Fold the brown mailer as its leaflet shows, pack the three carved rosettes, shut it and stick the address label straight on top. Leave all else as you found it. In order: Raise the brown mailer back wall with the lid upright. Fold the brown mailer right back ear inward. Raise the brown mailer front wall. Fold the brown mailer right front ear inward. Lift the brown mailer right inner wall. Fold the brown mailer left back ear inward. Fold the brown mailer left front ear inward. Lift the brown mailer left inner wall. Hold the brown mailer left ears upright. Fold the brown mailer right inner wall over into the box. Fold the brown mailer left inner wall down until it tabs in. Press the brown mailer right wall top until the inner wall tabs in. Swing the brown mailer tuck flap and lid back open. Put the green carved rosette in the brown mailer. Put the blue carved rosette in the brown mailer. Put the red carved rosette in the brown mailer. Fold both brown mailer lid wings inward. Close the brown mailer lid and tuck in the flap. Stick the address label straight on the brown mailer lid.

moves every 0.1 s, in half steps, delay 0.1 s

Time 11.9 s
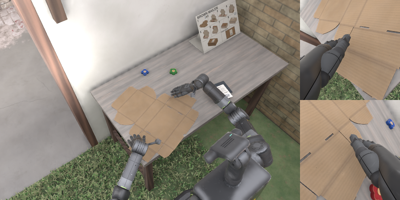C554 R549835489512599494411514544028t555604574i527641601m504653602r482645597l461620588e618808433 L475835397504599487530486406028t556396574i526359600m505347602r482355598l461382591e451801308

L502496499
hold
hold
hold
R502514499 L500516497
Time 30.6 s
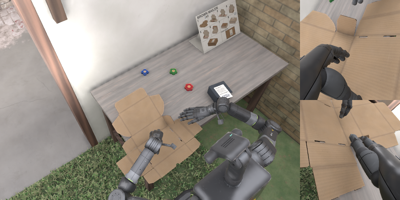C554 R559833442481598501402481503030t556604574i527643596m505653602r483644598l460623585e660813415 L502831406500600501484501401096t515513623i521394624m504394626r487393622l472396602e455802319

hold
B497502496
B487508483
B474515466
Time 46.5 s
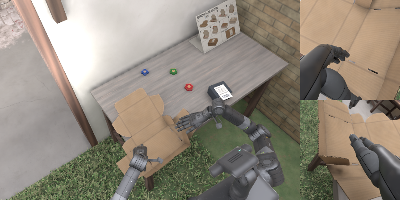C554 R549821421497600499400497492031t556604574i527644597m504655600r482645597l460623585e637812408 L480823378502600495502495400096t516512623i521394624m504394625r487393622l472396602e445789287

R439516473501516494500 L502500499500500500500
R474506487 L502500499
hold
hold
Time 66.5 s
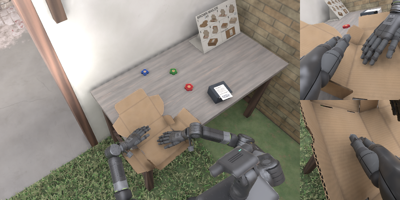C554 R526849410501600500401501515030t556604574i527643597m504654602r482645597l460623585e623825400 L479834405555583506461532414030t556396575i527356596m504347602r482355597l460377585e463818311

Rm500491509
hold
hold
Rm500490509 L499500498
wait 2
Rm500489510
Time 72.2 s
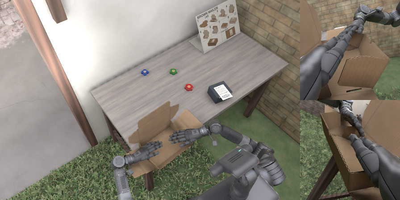C554 R540842407460590482409459495030t556604574i527643597m504653602r482645597l460623585e648830388 L493839384566575497443547433030t556396575i527356596m504347602r482355597l460377585e467826299

R479508508498492501500
R480508510498492501500
R481508508498492501500
R485508510500492500500
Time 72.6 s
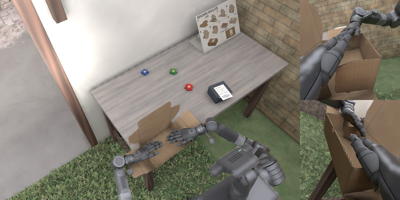C554 R535844409461590479410458490030t556604574i527643597m504653602r482645597l460623585e642830391 L493839384566575497443547433030t556396575i527356596m504347602r482355597l460377585e467826299

R488506511498492501500
R490508514498492501500
R492508513498494501500 L500502500500500500500
R494508512500494500500t499500500 L498508504510500507500
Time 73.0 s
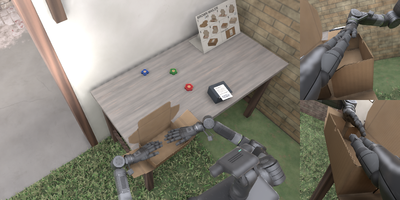C554 R533844412462589476410458486030t556604574i527643597m504653602r482645597l460623585e637830393 L493839384566575497443547433030t556396575i527356596m504347602r482355597l460377585e467826299

R496508508 L494516509519500516500
R498508504500498503500t499501500 L493520510525498521500l501499499
R500506500500498503500t501500500 L493520510527498520500
Rt499501501 L493520510527500520500
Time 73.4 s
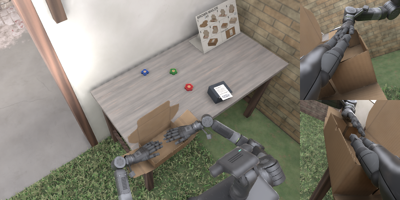C554 R532844412462589475411457484029t556604574i527643597m504653602r482645597l460623585e636830394 L492843386555583510437549441030t556396575i527356596m504347602r482355597l461377585e468828297

R503502500500500500500t499500501 L493518510524500520500
R516472501501504502500 L495512506517500513500
R536442502502508503500t498500500 L498508501l499500500
R567434501505512507500 Lt499500500l499501501
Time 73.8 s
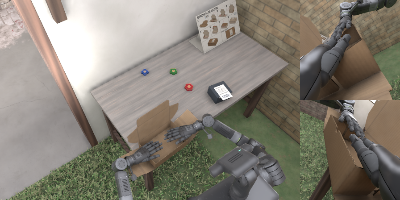C554 R535839413461589477411457485029t555604575i527643597m504653602r482645597l460623585e639828394 L490845388548586520432550447030t556396574i527356596m504347602r482355597l461376584e468828296

R590452499505518507500t501500500
R605468499506520508500
R606474498506520508500 Lt500500501
R609474498506522508500 Lt501500501
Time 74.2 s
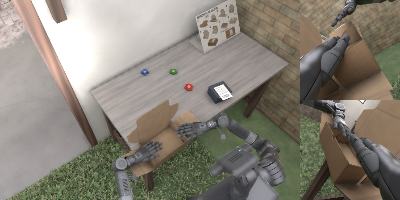C554 R554831413454588486412453495029t556604575i527643597m504653602r482645597l460623585e661824387 L490845388548586520432550447029t554396574i527356596m504347602r482355597l460377585e468828296

R608476499506522508500 L502506499500500500500
R605480506509526509500
R601484514510528510500e583472406
R591490521511532512500 Lt501500500
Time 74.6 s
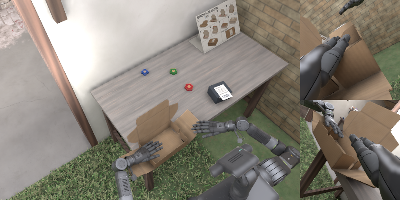C554 R575827415447585500416447507029t556604575i527643597m504653602r482645597l460623585e681817371 L490845388547586520432550447029t555396574i527356596m504347602r482355597l460377585e468828296

R579496525509532513500
R548500520506522508500
R521502509
R502502503502502499500 Lt501501501
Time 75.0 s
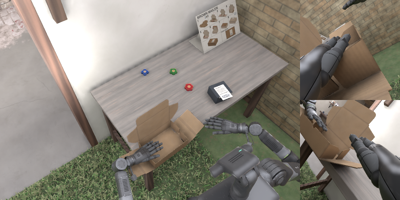C554 R586826419442581512421441517029t556604575i527643597m504653602r482645597l460623585e685818358 L490845388547586520432550447029t556396574i527356596m504347602r482355597l460377585e468828296

Ll501500500
hold
Rt503498501i500498502
Rt519481511i498491510m500494506r500498503 Ll500499499
Rt521452530i496478520m500481515r502489510l502497504
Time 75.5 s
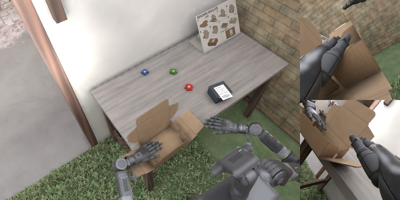C554 R586826419443581513421441517030t558602575i527642599m504653603r482645597l460623585e685818358 L490845388547586520432550447030t557396574i527356596m504347602r482355597l461377585e468828296

Rt499425543i495469522m500467519r503481516l505494507
Rt456411539i497478514m500466515r504473517l509489512 Lt499500500
Rt442431520i498484508m500477508l509488511
Rt460461504m500486503r502482508l506491508 Ll499501501
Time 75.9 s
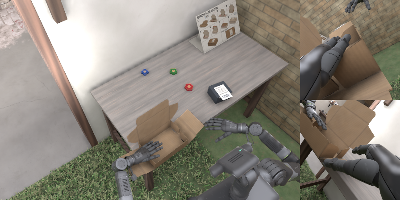C554 R586826419443581513421441517084t549515625i522612621m504616624r486621616l467614595e685818358 L490845388547586520432550447029t555396574i527356596m504347602r482355597l461376584e468828296

Rt484482497
Rt491493498l502495503 Lt499500501
R504514512t494506500i500494501m500493500r500492501l502493504
R512538531501500504500t495510501i500489501m500488500r500488500l501491505
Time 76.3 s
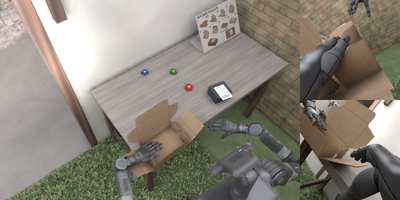C554 R586826419443581513421441517096t518489623i521606624m504606625r487607622l472604603e685819358 L490845388547586520432550447029t554396574i527356596m504347602r482355597l460377585e468828296

R510554549500498507500t499513501i500488501m500488500r500488500l500490505 Lt501500500
R497550558500498507500t499512500i500488500m500488500r500489500l500489504
R477536558502494506500t500510500i500489500m500489500r500488500
R458528547503488508500t500510500i500494500m500497500r500493500l500497501 Lt501501500l501500500
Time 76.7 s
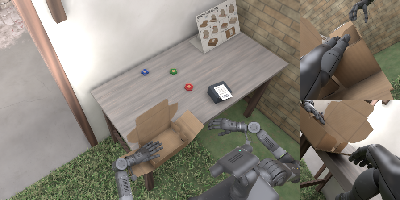C554 R586836429439578512423438516070t515505625i521589626m504591625r487592622l473590609e678826362 L490845388547586520432550447029t556396574i527356596m504347602r482355597l460377585e468828296

R441520535501482509500t500501500i500499500m499499500r500499500l500498500
R430512523501476509500t500503500i500497500m500498500r500498500l500499500 Lt500501501
R430492513501472509500t501518498i500489499m500493499 Lt500500501
R437466505502466506500t500499500i500499500m500498500r500498500 Lt502501501
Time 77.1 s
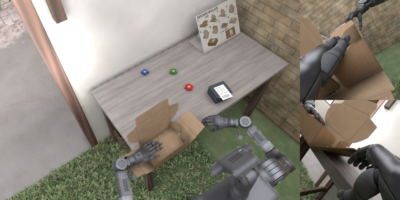C554 R574839435433574504426433505059t515511625i521584625m504586625r487586622l473587609e665831373 L490845388547586520432550447030t555396574i527356596m504347602r482355597l461377585e468828296

R444448501500464503500t500495500m500499500 Lt501500500
R441444500500462503500m500501500
R439454497500462503500 Lt499500500
R437460494499462506500 Lt499500500
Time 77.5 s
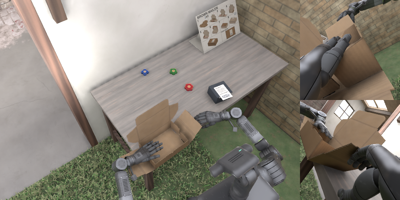C554 R562830434432572487429431486059t515510625i521584625m504584625r487585622l472587609e652828388 L490845388547586520431550447030t557397574i527356596m504347602r482355597l461377585e468828296

R439470494497464507500t500499500 Lt499500500l499500500
R440476496495464511500
R443486492494464512500 Lt499500501
R448494486492464516500m500501501 Lt499500501
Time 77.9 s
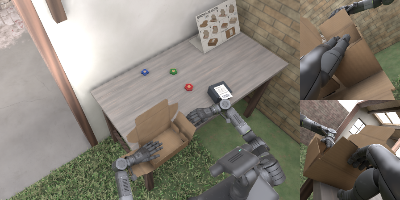C554 R550824433434568468439427471059t515509625i521584625m504584625r487585622l472587609e636825398 L490845388547586520432550447029t555396574i527356596m504347602r482355597l460377585e468828296

R449500477492470513500
R450500472496480508500
R451500466500490500500 Lt501500500
R450500464503496498500i500502500e480504497 Ll501500500
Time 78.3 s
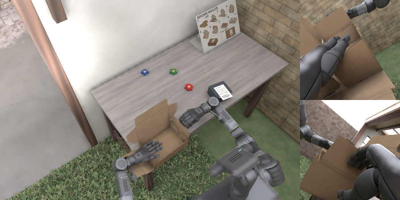C554 R541823428436561453450421464059t515509625i521583625m504585626r487585622l472587609e624824400 L490845388547586520431550447029t554396575i527356596m504347602r482355597l460377585e468828296

R460500472 L502506499
R478498483m500501500 Lt500501500
hold
Ri501503500 Lt499500500
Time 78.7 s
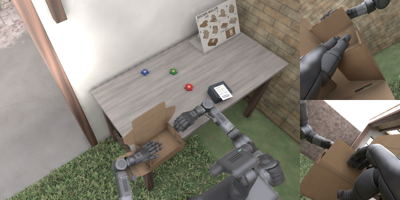C554 R534823423437563454450422462059t515509625i521583625m504583626r487585622l472587609e622825400 L490845388547586520432550447030t556396574i527356596m504347602r482355597l461377585e468828296

hold
Lt499499501
Ri500503500m499501500 Lt499500501
Rm499501499 L502508499l499500500
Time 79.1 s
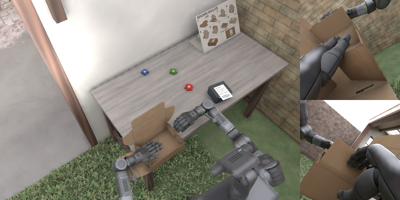C554 R534823423437563454450422462060t515509625i521584625m504584626r487585622l472587609e622825400 L490845388547586520432550447030t557397574i527356596m504347602r482355597l461377585e468828296

L503510500
L503514500
R499500498 L503516500t498499501
R493500493m501499501
R486502488499502498500i500503500
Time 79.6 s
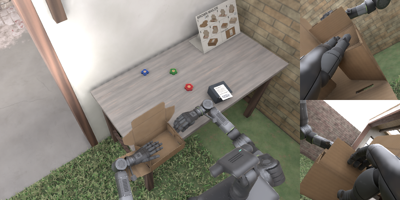C554 R534823423437563454450422462060t515509625i521584625m504585625r487585622l472587609e622825400 L490845388547586520432550447030t557396574i527356596m504347602r482355597l460377585e469828296

R480502485500502497500i500504500
R478502483 Lt494499501l501500500
R476502483m500502500 Lt493498501
R478504483503500498500i500499500 Lt493498501
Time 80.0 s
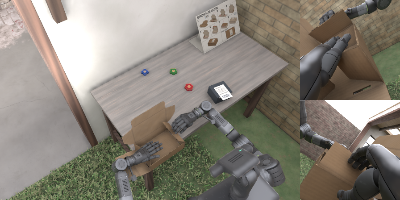C554 R530824420437563454449423463060t515509625i521587625m504581625r487585622l472587609e621826399 L490845388547586520432550447029t556396574i527356596m504347602r482355597l460377585e469828296

Ri500497500m500504501 Lt492498501
R494502495m500504501 Lt498500501
Rm500504501 Lt502502502
Lt505503502l499500500
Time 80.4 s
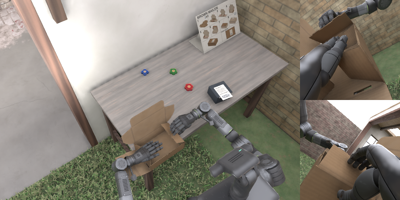C554 R529824419438564455448423462060t515509625i521585625m504584625r487585622l472587609e620827398 L490845388547586520432550447028t550394574i527356596m504347602r482355597l461377585e468828296

Lt506503502
R496502498503500493500 Lt505503501
R491502494512502482500 Lt504502501
R487502492519502474500
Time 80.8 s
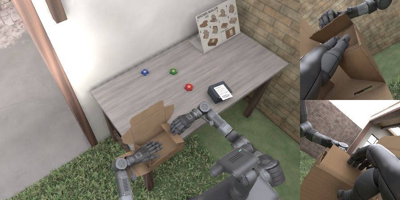C554 R528824418441568457445427460061t515509625i521584625m504586625r487585622l472587609e621826399 L490845388547586520432550447030t555396575i527356596m504347602r482355597l460377585e468828296

R486502490521502470500 Lt503502501
R486506490521502470500 Lt501501501
R487506492521502470500 Ll501500500
R490508493521502470500m499500501 Lt501501501
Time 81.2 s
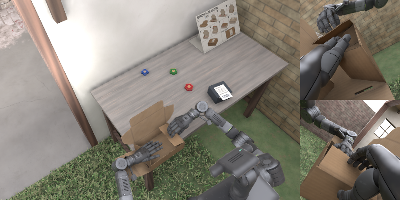C554 R526826417456584469431446452061t515509625i521584625m504586625r487585622l472587609e621821403 L490845388547586520432550447030t557397574i527356596m504347602r482355597l460377585e468828296

R491510494521500470500
R492516496521500470500 Lt499500501
R492522496521500470500
R496522498517500473500
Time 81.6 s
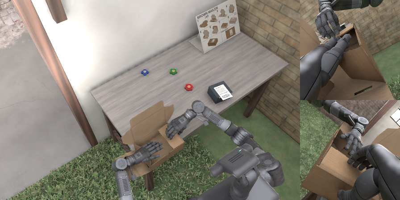C554 R526829417473595482422468446061t515509625i521584625m503585626r487585622l472587609e619816407 L490845388547586520432550447030t557396574i527356596m504347602r482355597l461377585e468828296

R501520502517500476500m500499500 Lt500501501
R505518504514500478500r500496500l500496500
R505518504513500481500t500507500i500496500m501497499r500494500l500494500 Lt500501501l499500500
R501516502510500483500
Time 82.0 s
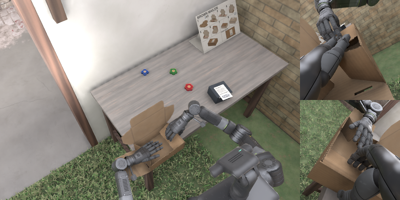C554 R527833417488599492419486443059t515511625i521584625m504585626r487582622l473583609e616813409 L490845388547586520432550447029t555396574i527356596m504347602r482355597l460377585e468828296

R500516500510500486500t500507500i500496500r500497500 Lt500501501
R500514500508500487500t500505499i500495500m500496500r500497500l500497500 Lt499501502
R499514498507500490500t500505499i500495500m500496500r500496500l500496500 Lt499500502
R499514498507500493500t500505499i500495500m500496500r500496500l500496500
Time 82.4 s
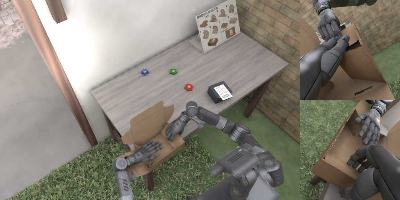C554 R527835418497600498418496443045t515519624i521578625m504580625r488577622l472579609e615811410 L490845388547586519431550447029t554396575i527356596m504347602r482355597l460377585e468828296

R499516498505500494500t500504500i500496500m500496500r500496500l500496500 Lt501501501
R500514500t500504500i500497500m500496500r500496500l500497500 Lt501501501
R501512502t500503500i500497500m500496500r500496500l500497500 Ll501500500
R504508502498500501500t500503500i500496500m500497500r500496500l500497500
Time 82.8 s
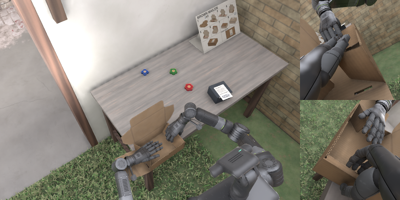C554 R527838417500600500418500443036t515524624i521574625m504576625r488572622l472574609e614811410 L490845388547586520432550447029t555396574i527356596m504347602r482355597l460377585e468828296

R505506504496500505500t500503500i500496500m500497500r500499500l500496500 Lt501501501
R506506505495500506500t500504500m500497500r500499500
R506508505495500506500i500496500m500497500r500499500l500497500
R506508505496500505500t500503500m500497500l500497500
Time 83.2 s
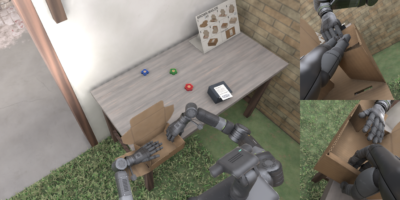C554 R528839418496600497418495443029t516527624i521571625m504572625r488570622l472570609e616812409 L490845388547586520432550447030t556396574i527356596m504347602r482355597l461377585e468828296

R508506504496500505500t500504499i500495499m500497500r500499500l500497500
R508504504496500505500t500506498i500495499m500496499r500499500l500497500
R506502505496500508500t500506498i500494499r500499500 Ll499500500
R505500504496500508500t500505499i500494499m500497499r500498500e513500501
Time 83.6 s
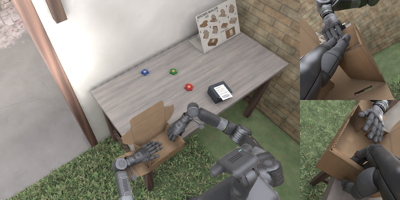C554 R529839419492600495418491443020t516533622i521568625m504569625r488569622l472567609e618814408 L490845388547586520432550447030t556396574i527356596m504347602r482355597l460377585e468828296

R505500504496500505500t500504499i500494499m500497500l500499500
R502500503496500505500t500505499i500494499m500497500r500498500l500499500
R501498502496500505500t501506499i500493499m500496500r500498499l500498500 Lt500501502
R501498502496500505500t501507498i499493498m500496499l500498500
